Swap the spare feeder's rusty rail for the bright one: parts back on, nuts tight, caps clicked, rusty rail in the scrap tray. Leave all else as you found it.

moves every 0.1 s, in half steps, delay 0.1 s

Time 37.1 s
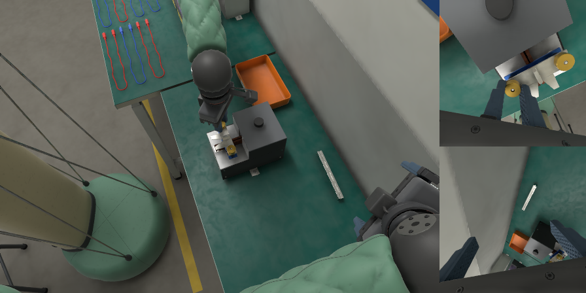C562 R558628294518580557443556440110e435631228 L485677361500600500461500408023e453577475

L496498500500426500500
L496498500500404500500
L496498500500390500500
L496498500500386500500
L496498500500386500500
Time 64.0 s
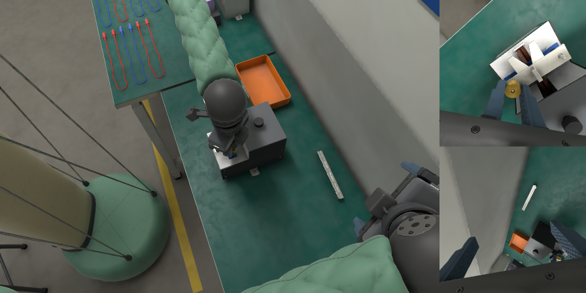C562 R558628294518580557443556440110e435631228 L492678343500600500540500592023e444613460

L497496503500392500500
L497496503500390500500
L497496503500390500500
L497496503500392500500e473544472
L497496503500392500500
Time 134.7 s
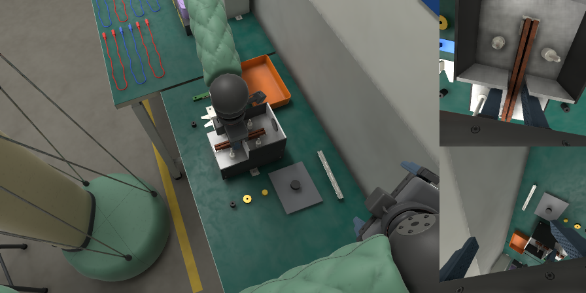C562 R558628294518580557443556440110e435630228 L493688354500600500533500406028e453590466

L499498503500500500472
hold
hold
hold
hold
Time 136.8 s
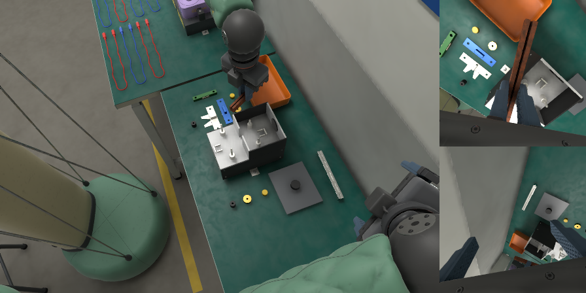C562 R558628294518580557443556440110e435630228 L503667379500600500578500437014e444579487

L532524584500448500500e475510524
L531528583502448499500e478510520
L529538583502450499500e481518512
L526550576502454499500e482526508
L522556562499462498500e488530498
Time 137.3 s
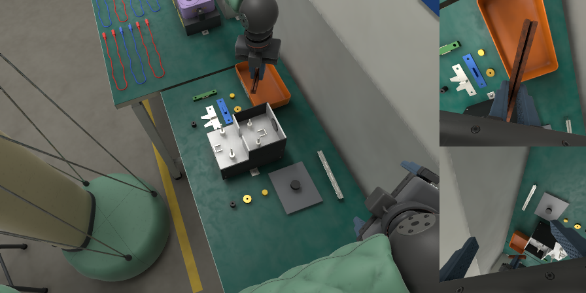C562 R558628294518580557443556440110e435631228 L512675401500600500598501479014e436582495

L517564549499470498500
L509556531502480499500
L504542514502490499500
L501520502
hold
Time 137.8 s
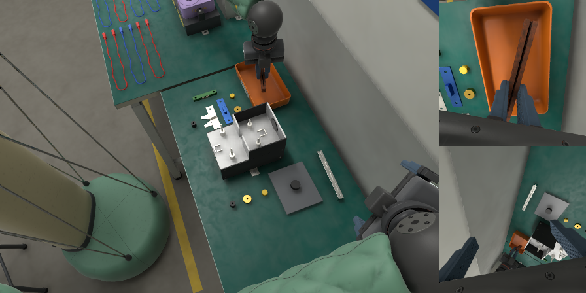C562 R558628294518580557443556440110e435631228 L516690412500600500600500503014e432588496

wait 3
L497496499
hold
hold
L497496499
L497506499
L497518499
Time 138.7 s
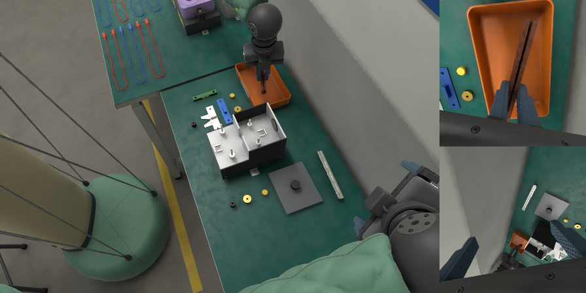C562 R558628294518580557443556440110e435631228 L516691412500600500600500502014e432589496

L497534499
L499542498
L497544499500500500500
L498536501
L497528499
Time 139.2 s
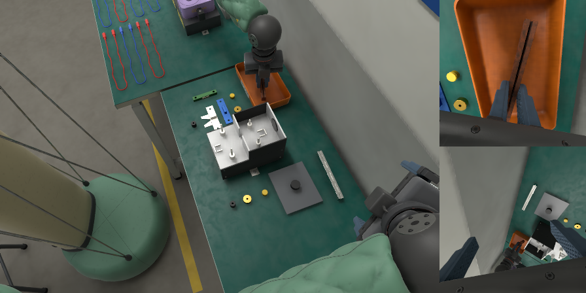C562 R558628294518580557443556440110e435631228 L516701412500600500600500502014e433593493

L497518499
hold
hold
hold
L497498499500500500515
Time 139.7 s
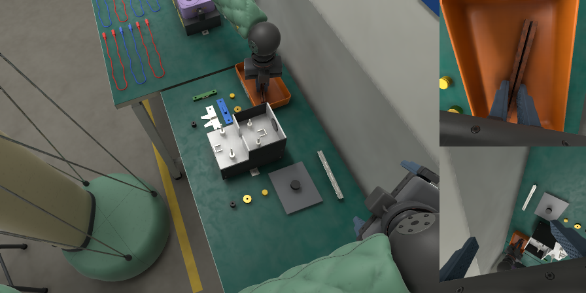C562 R558628294518580557443556440110e435631228 L516705412500600500600500502014e433596491

hold
hold
hold
L498494501
L498484501
L498470501
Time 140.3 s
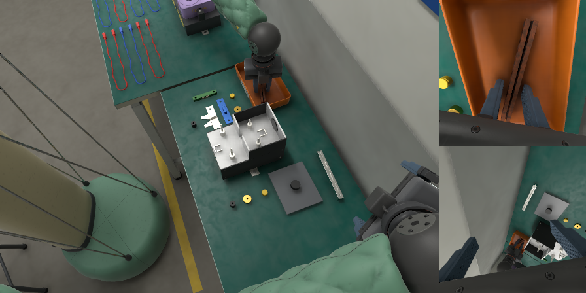C562 R558628294518580557443556440110e435631228 L516705412500600500600500502029e433596491

L498454501
L499444498
L501442493
L507444482500498500500
L522454456500496500500
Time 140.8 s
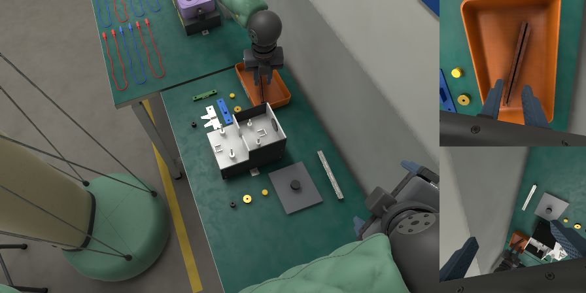C562 R558628294518580557443556440110e435631228 L516695411500600500600500502029e433591494

L536464431500494500500e555500440
L545478411500494500500
L551488405500492500500
L550496403500492500500
L551498400500492500500
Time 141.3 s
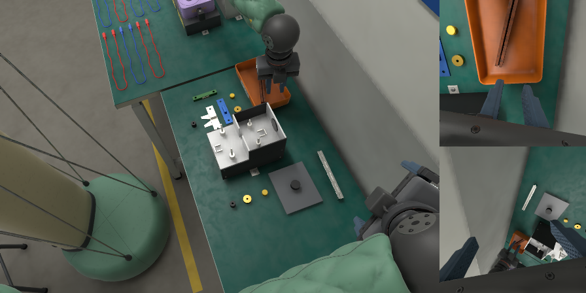C562 R558628294518580557443556440110e435631228 L526687394500600500600500508029e443590482

L548504404500492500500
L550506403499492498500
L551508405499492498500
L550510407501492497500
L550512403500492500500
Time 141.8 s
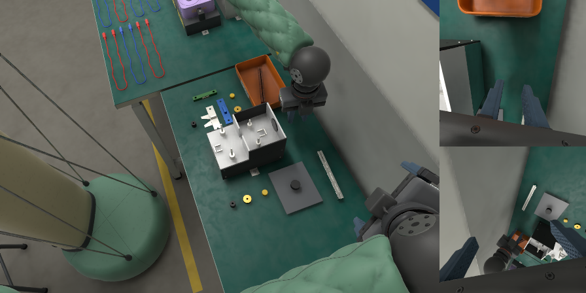C562 R558628294518580557443556440110e435631228 L539689368499600500599501515029e456595457

L550512403499492498500
L550514407499492498500
L548514408499492498500
L545514416499492498500
L540512424501494497500
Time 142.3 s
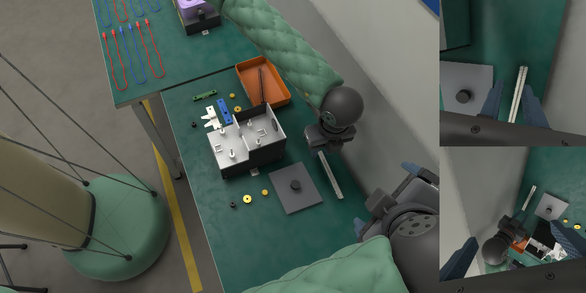C562 R558628293518580557443556440110e435631228 L553693343499600500598501522029e464598426

L527508447501496497500
L516504467
L506500489
hold
L497496503
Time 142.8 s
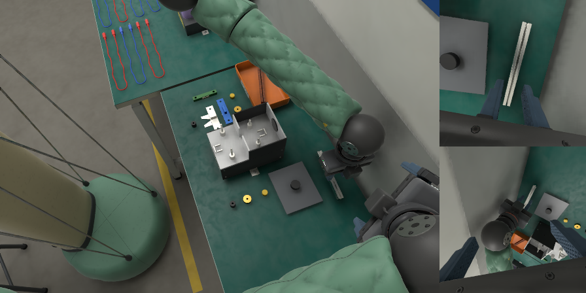C562 R558628294518580557443556440110e435631228 L560696330500600500597500525029e465598406

hold
hold
L496506502
L496516502
L496530502
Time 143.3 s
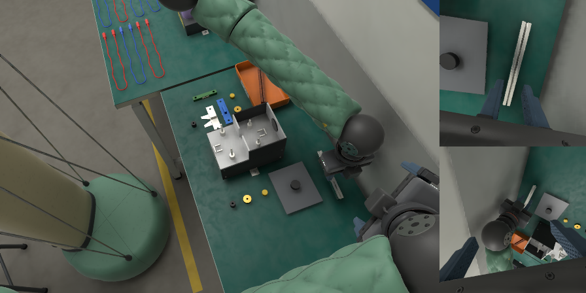C562 R558628294518580557443556440110e435631228 L560697330500600500597500525029e465598405

L496536502
L495534504500498500500
L495522504
L494508502
hold
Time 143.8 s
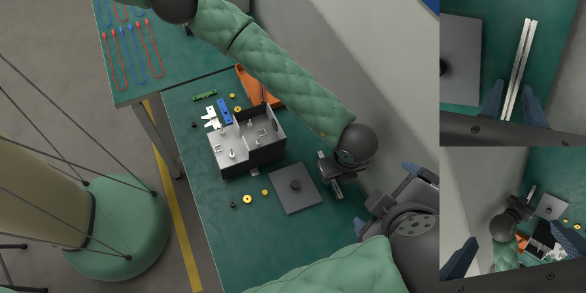C562 R558628294518580557443556440110e435631228 L560706330500600500597500526029e463602399

L497494503
hold
L496494502500500500472
hold
hold
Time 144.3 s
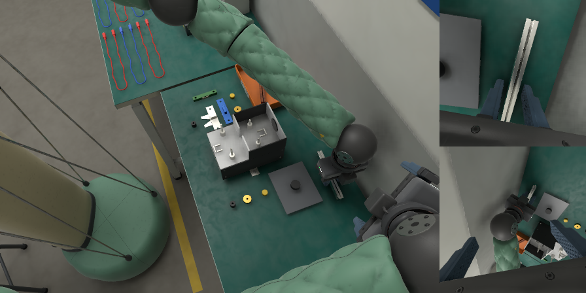C562 R558628294518580557443556440110e435631228 L560706330500600500597500526029e463602399

hold
hold
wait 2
L496482502
L496466502
L493440505499504498500
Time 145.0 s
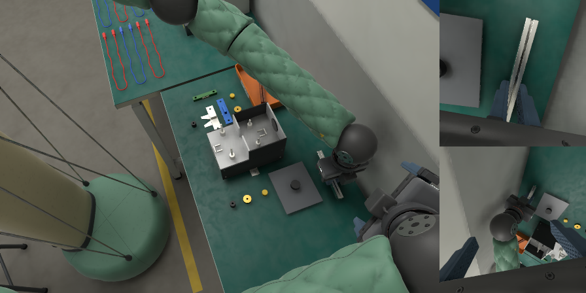C562 R558628294518580557443556440110e435631228 L560705330500600500597500526014e463602400

L483420507500510500500
L469408513500520500500
L453406518498530501500
L438416524498538501500
L428426526501544502500
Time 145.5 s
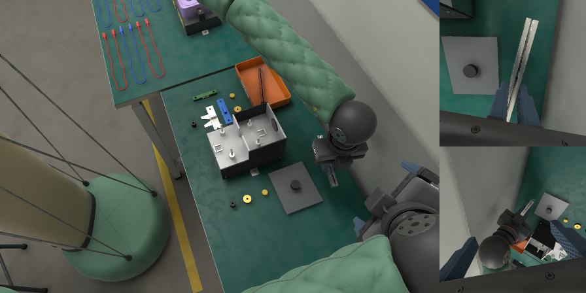C562 R558628294518580557443556440110e435631228 L553685333501600500600499510014e466594419

L420438527501548502500
L417444529501552502500
L413456530501554502500
L413460530500556500500
L409466532500558500500
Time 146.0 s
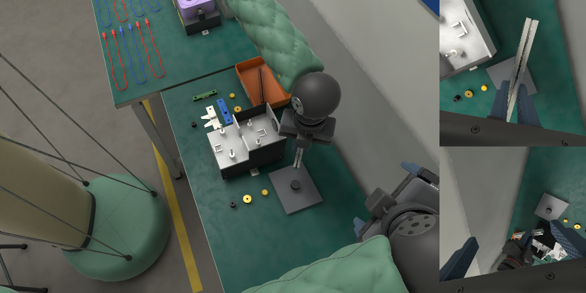C562 R558628294518580557443556440110e435631228 L533672340501600500594499466014e465587441

L409474532501556502500
L407478533501558502500
L407482533501558502500
L407490533501558502500
L409498532501558502500
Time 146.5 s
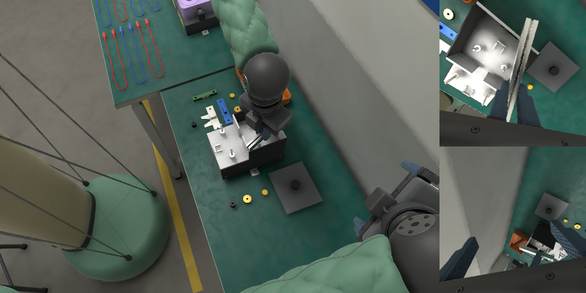C562 R558628294518580557443556440110e435631228 L510667348500600500566500425014e460581459

L419512530501550502500
L428522526500544500500
L453534518500528500500
L477540508500514500500
L491550504
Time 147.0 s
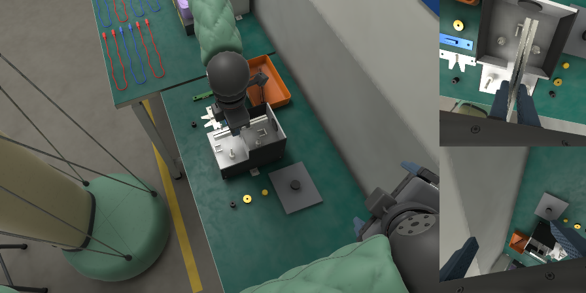C562 R558628294518580557443556440110e435631228 L493673354500600500534500406014e456581469

L498550501
L499542503
L496532502
L497514503
hold
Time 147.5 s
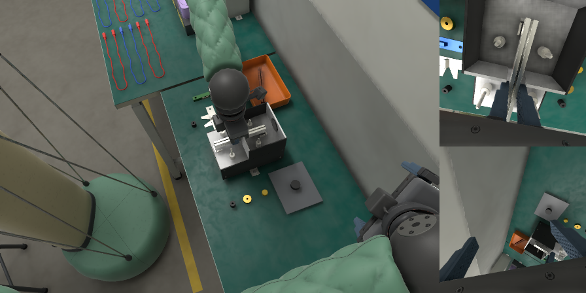C562 R558628294518580557443556440110e435631228 L493684354500600500533500406014e454587467

L498496501
hold
hold
L498500501493500494500
L500504500487500490500
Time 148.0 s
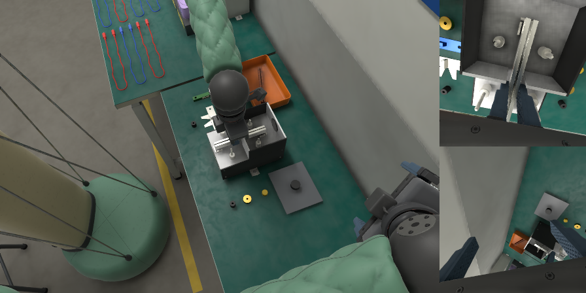C562 R558628294518580557443556440110e435631228 L493685354500600500533500406014e454587467

L497506503487498490500
L497504503490498491500
L496500500
L493498499
L495500498499502503500
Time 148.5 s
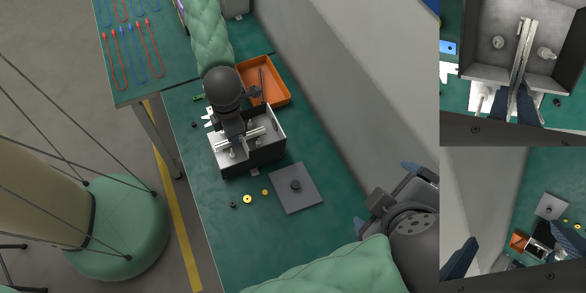C562 R558628294518580557443556440110e435631228 L493686353507599491534489406014e451590472

L496502500497502508500
L495502504
L494502507
hold
L494502507
